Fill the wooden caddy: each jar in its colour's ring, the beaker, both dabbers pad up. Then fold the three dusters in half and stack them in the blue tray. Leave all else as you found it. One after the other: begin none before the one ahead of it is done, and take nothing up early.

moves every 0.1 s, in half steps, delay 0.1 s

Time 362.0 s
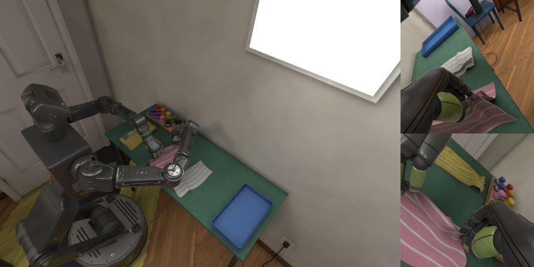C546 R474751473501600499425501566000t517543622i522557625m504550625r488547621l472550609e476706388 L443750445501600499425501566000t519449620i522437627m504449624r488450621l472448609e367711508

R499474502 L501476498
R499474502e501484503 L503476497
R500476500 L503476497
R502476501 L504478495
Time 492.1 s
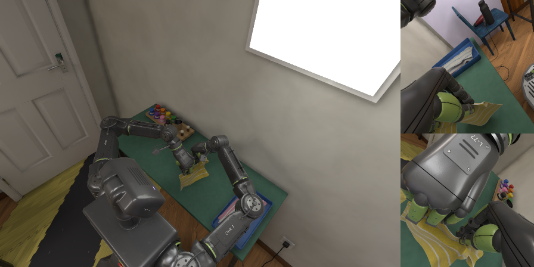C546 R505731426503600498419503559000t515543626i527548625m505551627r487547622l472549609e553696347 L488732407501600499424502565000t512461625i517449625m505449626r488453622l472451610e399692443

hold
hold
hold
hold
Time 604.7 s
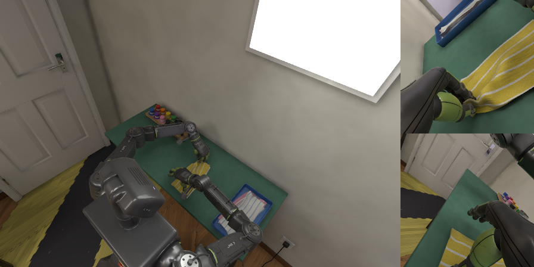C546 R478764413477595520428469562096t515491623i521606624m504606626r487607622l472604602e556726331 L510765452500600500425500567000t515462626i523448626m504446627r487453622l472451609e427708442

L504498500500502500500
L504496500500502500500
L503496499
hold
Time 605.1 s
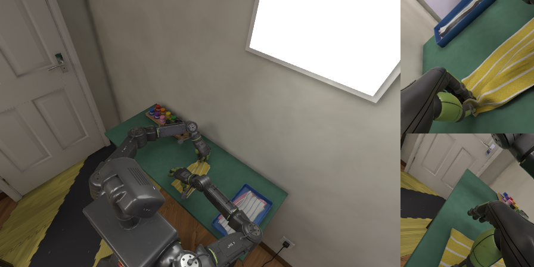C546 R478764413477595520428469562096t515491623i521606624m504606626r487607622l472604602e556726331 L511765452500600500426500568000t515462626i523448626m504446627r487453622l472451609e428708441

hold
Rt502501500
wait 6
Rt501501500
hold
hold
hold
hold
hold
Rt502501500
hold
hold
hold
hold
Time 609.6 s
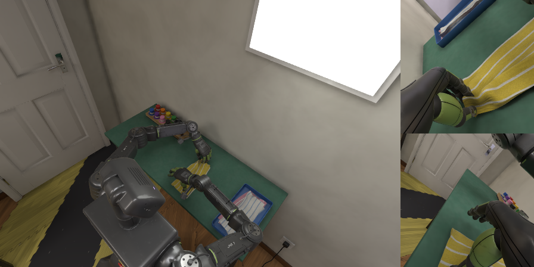C546 R478764413477595520428469562096t516492622i521606624m504606626r487607622l472604602e556726331 L511765452500600500426500568033t515477625i521429627m504426626r487428623l471426611e428708441

L499498497m500497499r501494499l501494499
Lt500501500
hold
hold
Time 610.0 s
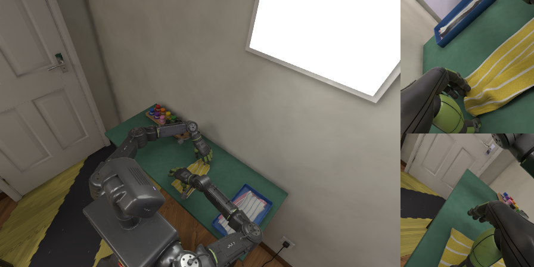C546 R478764413477595520428469562096t516492622i521606624m504606626r487607622l472604602e556726331 L511765452500600500426500567053t515487624i521419626m504420625r488420621l472417609e428708441

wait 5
L501496498
hold
hold
L499496497
R499498497
R499496497
R499494497
R501492498
R501488498t499497501
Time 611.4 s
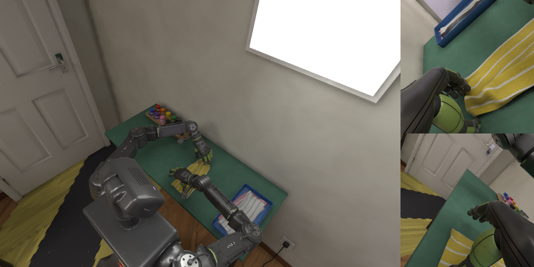C546 R478763413477595520428469562096t517492622i521606624m504606626r487607622l472604602e556726331 L511764452500600500426500568053t515487624i521419626m504420625r488420621l472417609e428708441

R501486498t498496501 L499494497
R501484498 L499490497
R499480497 L501484498
R499478497 L501480498
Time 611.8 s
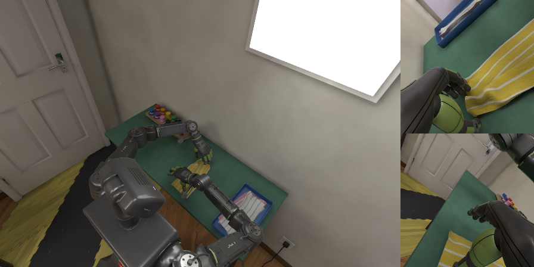C546 R478760413477595520428469562096t516488623i521606624m504606626r487607622l472604602e557724332 L511763453500600500426500567053t515487624i521419626m504420625r488420621l472417609e428707442

R501478498 L500476496
R499476497 L500474496
R499476497 L499470497
R499476497 L501468498e499478502
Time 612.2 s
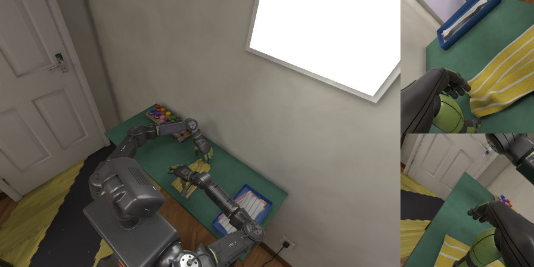C546 R478756413477595520428469562096t515488623i521606624m504606626r487607622l472604602e558722332 L511759452500600500426500568053t515487624i521419626m504420625r488420621l472417609e427705442

R501474498 L501468498e504482502
R501476498 L501470498e500486500
R499480497 L500474496
R499488497
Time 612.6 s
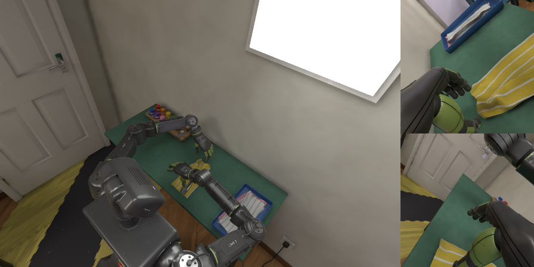C546 R478751413477595520428469562096t515488623i521606624m504606626r487607622l472604602e558720333 L511752452500600500426500567053t515487624i521419626m504420625r488420621l472417609e427702443

L499492497
hold
hold
hold
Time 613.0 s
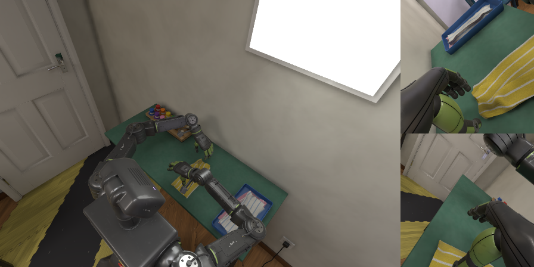C546 R478751413477595520428469562096t515488623i521606624m504606626r487607622l472604602e558720333 L511751452500600500426500567053t515487624i521419626m504420625r488420621l472417609e427701443

hold
L502496496
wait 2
R508496492498500499500t500502501i500498501m500498500r500497500l500498501 L494496500t500497500i500502500m500502500r500502500l501502500
R514494487497500497500t500512501i500488501m500488499r500488500l500491505 L487494505t500487500i500512500m500512500r500512500l501512500
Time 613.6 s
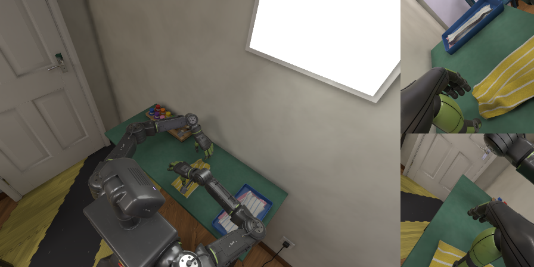C546 R478751413477595520428469562096t515488623i521606624m504606626r487607622l472604602e558719333 L511751452500600500426500568052t515487624i521419626m504420625r488420621l472417609e427701443

R522492483496500494500m500489500r500488500l500492504 L479492509
R527492481495500496500t499513500i500488500m500488500r500488500l500494503 L475490513500498500500t500497500i500502500m500501500r500505500l500505500
R533490477494502493500t499512500i500489500m500488500r500488500l500492503 L470490515t501485497i500507498m500503499r500503500l500503500
R540490473492502492500t500513500i500487500m500488500r500488500l500492503 L464488518500498500500t500498500i500503500m500503500
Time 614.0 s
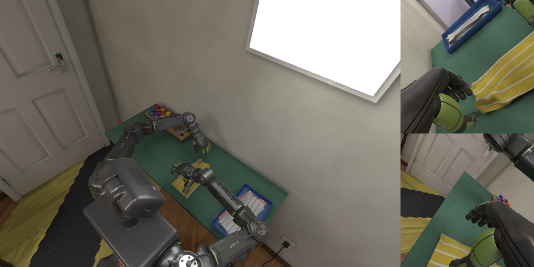C546 R484750409480597517427474563075t515502624i521592625m504593625r487592622l472595607e562716329 L507750455500600500426500567034t515477624i521428626m504428625r488430621l473427609e422701443

R543488470490502492500t500514500i500488500m500488500r500488500l501490502e522470474 L460488518t500498500i500504500
R548488473489502489500t500512500i500488500m500488500r500488500l501487500 L455486518500498500500t500497500i500502500m500501500
R557488483488502486500t500510500i500488500m500488500r500488500l500489500 L449488513500498500500t502481494i500510497m500504498
R563490494488504486500t500509500i500490500m500489500r500490500l500490500 L442490504500498500500t500497500i500503500m500502500
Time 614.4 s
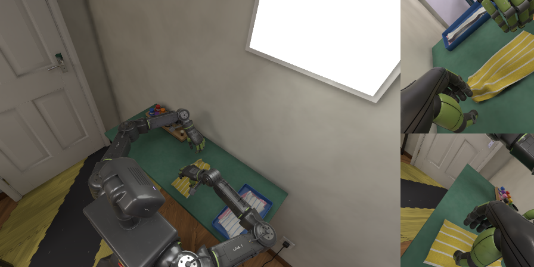C546 R496747404489599509427486567040t515519624i521573625m504575625r487574622l473578609e566710325 L496747460500600500425500566016t516466622i521436624m504433624r488432621l473430609e414700444

R563490511487504486500t500503500i500495500m500495500r500495500l500496500 L441492490t499508502i500497501m500500501
R561492526488504486500t500503500i500497500m500496500r500497500l500496500 L443494480
R556496537491504490500t500499500i500499500m500499500l500496500 L444494472e440492494
R553498544t501508498i500495499m500497499e489488526 L449494466
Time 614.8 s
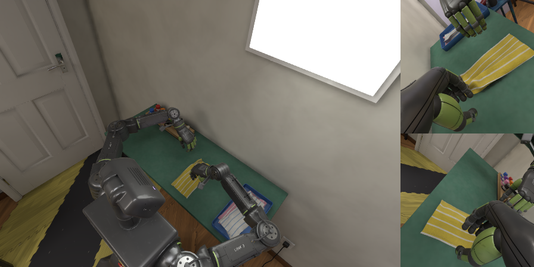C546 R508746407498600502428497569030t515524624i521568625m504568625r487569622l473573609e566706327 L485746457501600500424500565024t515472624i521434625m504433625r488432621l473430609e400699443

R550496547499500497500t500502500i500499500m500499500 L454496459
R549496549t500508498i500496499m500497499 L458498456
R545502552t499498501i500502500m500501500 L459500452
R539498556500502500500 L460498451
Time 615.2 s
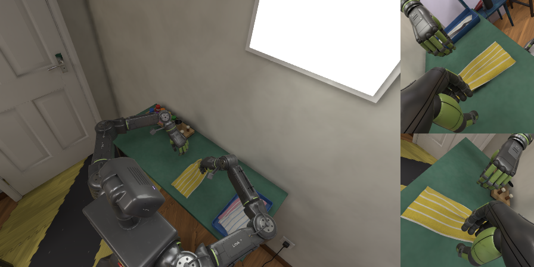C546 R520746420499600500428500570021t515530623i521564625m504566625r487568622l473570610e562705333 L474746448500600500424500565025t515474624i521433625m504433625r488432621l473430609e387698440

R519498558501504498500i500503501 L460498451
R498500562501506498500 L465498450
R481502561501508498500 L476502444
R469502558501508498500 L488508441
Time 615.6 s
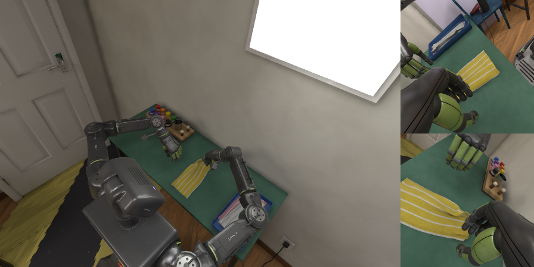C546 R522747432500600499430500572027t515526624i521567626m504568625r487568622l473570610e554704345 L467746438500600500424500565025t515474624i521433625m504433625r488432621l473430609e378698436

R462506554501508498500 L504512443498500499500
R459508550499506497500 L515514448
R459510541499504497500e449490544 L520516452497500497500
R459508535498504495500e451480540 L521516461
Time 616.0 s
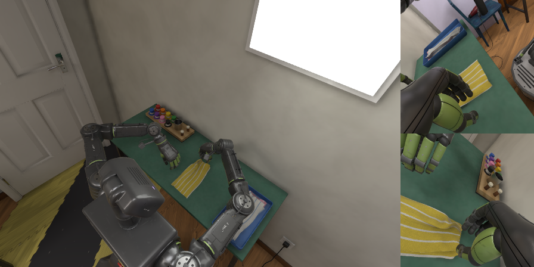C546 R513748444501600498434502575027t515526624i521567626m504568625r487568622l473570610e542703355 L468749427501600500424501565025t515474624i521433625m504433625r488432621l473430609e378699436

R466506529e455478535 L522514468497500497500
R470506524500502496500 L522514474495500496500
R476506520499502497500 L517512479495500496500
R480506516499502497500 L514510482497500497500
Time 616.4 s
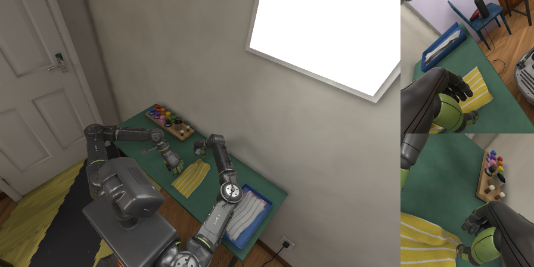C546 R506750451504600496436505576027t515526624i521567626m504568625r487568622l473570610e533700362 L473753421504600497424505565025t515474624i521433625m504433625r488432621l473430609e380701437

R485504511 L511506485
R489500506 L507504490499500497500
R493498501500500500500 L504502495
R499498497
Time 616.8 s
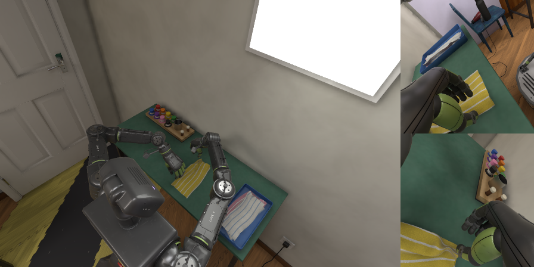C546 R503752453505600496436506577027t515526624i521567626m504568625r487568622l473570610e529700364 L475755418506600495424507565025t515474624i521433625m504433625r488432621l473430609e381702437

L501496498
hold
hold
hold
R499504497 L501502498
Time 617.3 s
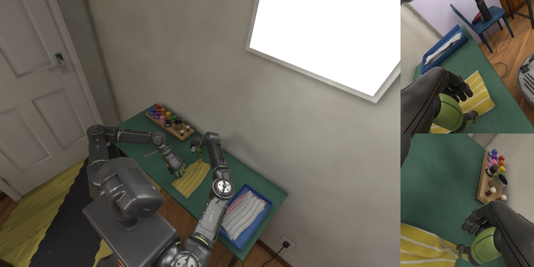C546 R503752453505600495436507577027t515526624i521567626m504568625r487568622l473570610e529700364 L475755418506600495424508565025t515474624i521433625m504433625r488432621l473430609e381702437

R498510499 L501508498
R497514501 L502510496
R497514501 L502510496
R498514499 L502510496
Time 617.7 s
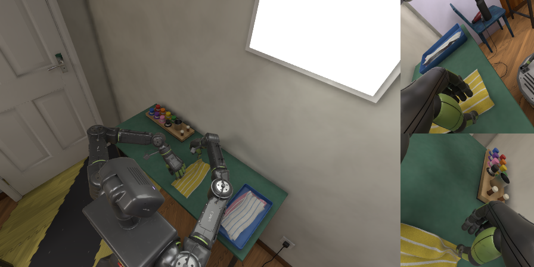C546 R503755454505600495436507577027t515526624i521567626m504568625r487568622l473570610e527702365 L475757418506600495424508565025t515474624i521433625m504433625r488432621l473430609e382703437

R498516499 L500512496
R500516500 L500512496
R501516498t500498500i500502500m500502500r500502500l500501500 L501510498
R502514494 L501510498
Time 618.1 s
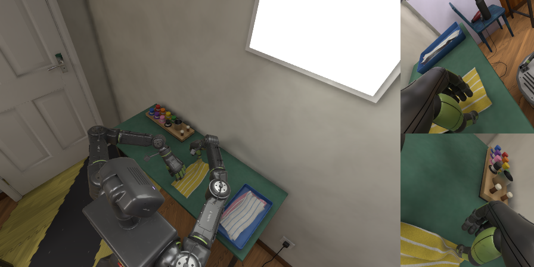C546 R502759455505600495436507577027t515526624i521568626m504568625r487568622l473570610e525704365 L475760418506600495424508565025t515474624i521433625m504433625r488432621l473430609e382704437

R508512492t500497500i500503500m500503500r500503500l500503500 L502510496
R510512491 L502510496
R508512490t501498500i500502500r500502500l500503500 L502510496
R507512490 L501510498
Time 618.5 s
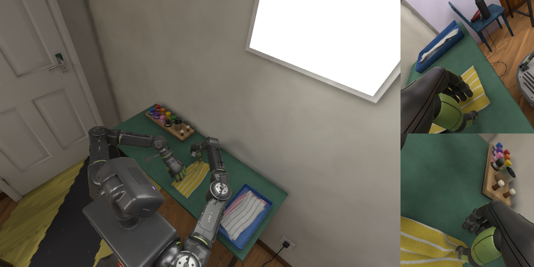C546 R504762454505600495436506577033t515523624i521571626m504571625r487571622l473573610e527706364 L475763418506600495424507565025t515474624i521433625m504433625r488432621l473430609e383705437

R507512490 L499510497
R508510492 L499508497
R505508493 L501506498
R502506494 L501506498
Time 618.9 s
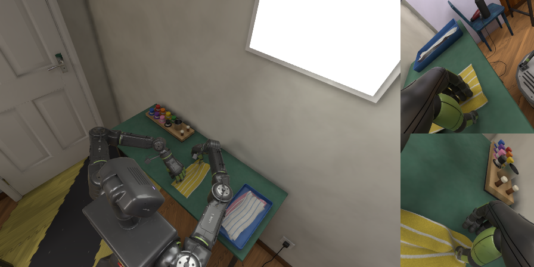C546 R506765452505600495436506577034t515523624i521571626m504571625r487572622l473574610e528708363 L475765418506600495424508565025t515474624i521433625m504433625r488432621l473430609e383706437

R500506494 L499504497e504494502
hold
L501498498
hold
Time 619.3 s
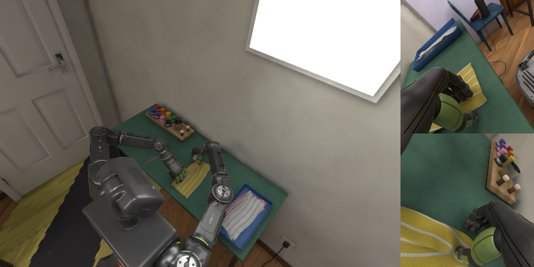C546 R506766452505600496436506577034t515523624i521571626m504571625r487572622l473574610e528708363 L475766418506600495424508565025t515474624i521433625m504433625r488432621l473430609e383705437

hold
R501498498t500499500m500501500 Lt500501500i500499500m500499500
R501500498
R500502496 L500500496
R500502496 L502502496
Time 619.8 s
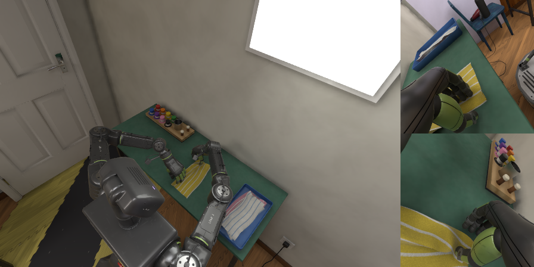C546 R506767452505600495436506577035t515522624i521571626m504572625r487572622l473574610e528709363 L475766418506600495424508565027t514474624i521432625m504432625r488432621l473430609e383705437

R502502496 L501504498
R499504497
R499504497 L499502497
R500502496 L500502496
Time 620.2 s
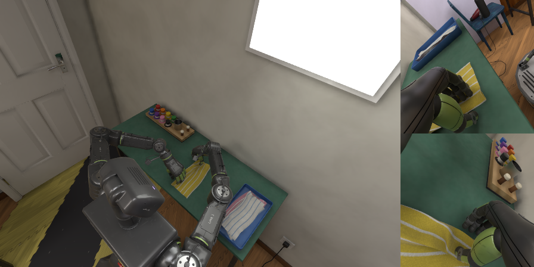C546 R506768452505600496436506577035t515521624i521571626m504572625r487572622l473574610e528709363 L475767418506600495424508565027t514474624i521432625m504432625r488432621l473430609e383706437

R502504496i500501500 L501502498
R502504496 L501502498t501500500
hold
Rt499500500i500501500
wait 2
Rt500505500i500496500m500495500r500495500l500496500 L502502496502500501500t500495500i500505500m500505500r500505500l500505500
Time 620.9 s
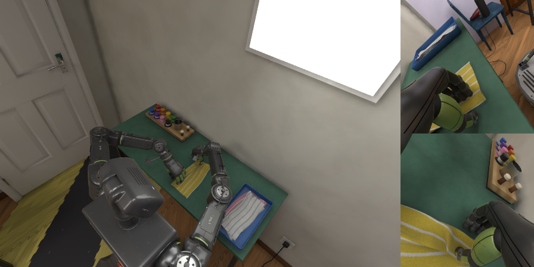C546 R506768452505600496436506577036t515521624i521571625m504572625r487572622l473574610e528709363 L475767418506600495424507565027t515474624i521432625m504432625r488432621l473430609e383706438

R499504497 L502502496503500503500
Rt500505500i500495500r500495500l500496500 Li500505500m500505500r500505500l500505500
R499504497t500506500i500494500m500495500r500495500l500495500 L502502494t500494500i500505500m500505500r500505500l500506500
Rt500502500i500494500r500495500l500495500 Lt500494500i500505500m500505500r500505500
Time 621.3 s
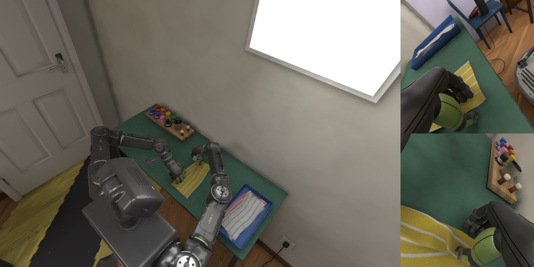C546 R506768452505600496436506577031t515522625i521569626m504567625r487567622l472570610e527709363 L475768418504600497424505565021t515473625i521437625m504437625r488437621l473435609e384705438

R499504497502500501500i500494499m500495500r500495500l500494500 L502502494t500493500i500505500m500506500r500505500l500506500
R498504499i500494500m500495500r500495500l500494500 L502502494500500500500t500490499i500506500m500506500r500505500l500506500
Rt500502499i500495500m500495500r500495500l500494500 Lt500489499i500506500m500506500r500505500l500506500
R498502499i500496500m500495500r500495500l500494500 Lt500490499i500506500m500506500r500505500l500506500
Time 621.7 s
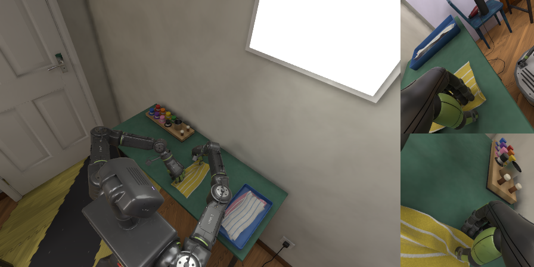C546 R505768453505600496436506577025t515521625i521561625m504561625r487560622l472562610e527709363 L476767418504600497424505565008t515467625i521444626m504444626r488444622l472443610e384705438

R498502499501500503500i500494500m500495500r500494500l500494500 L501502498t500493499i500506499m500506499r500505500l500506500
R496502498i500495500m500495500r500494500l500494500 L501502498t500494499i500507498m500506499r500505500l500506500
R496502498i500495500m500495500r500494500l501494500 Lt500494500m500507499r500505500
Ri500494500m500495500r500494500l501494499 Lt500493499r500504500
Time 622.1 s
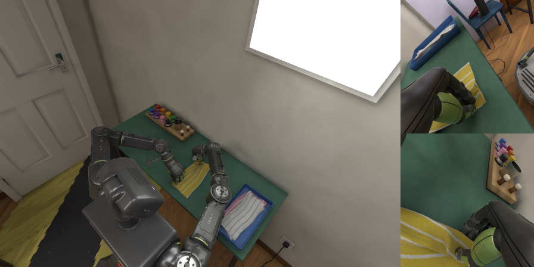C546 R505768453504600496436506577019t514520625i521554626m504554625r487552622l472554610e527709363 L476767417504600497424505565000t515462625i521451625m504449626r488450622l472451610e385706438

Ri500494500m500495500r500495500l500495499 L501502498t500492499m500501499
Ri500494499m500495500 Lt501491497i499501500m501504498
Rt501511499m500499499 Lt502481492i499507497m501507496
Rt502522496i499492497m500497498 Lt503472487i498513494m501510495
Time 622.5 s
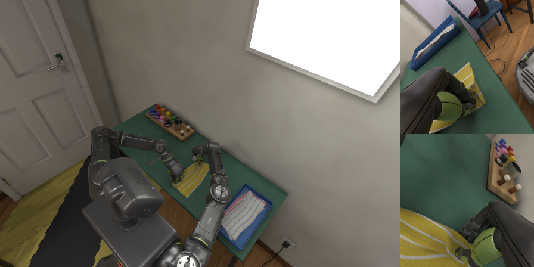C546 R505768453504600496436506577014t514520625i521548625m504549626r487548622l472549609e526709364 L476767417504600497424505565000t515459625i521449626m504450626r488453622l472451610e385706438

Rt503533490i498487494m500494496 Lt504470486i498515493m501510495
Rt503531489i498486493m501493496
R501504498t503526490m501492497 Lt504474487
Rt503523492i497488494 Lt504481490i496512494
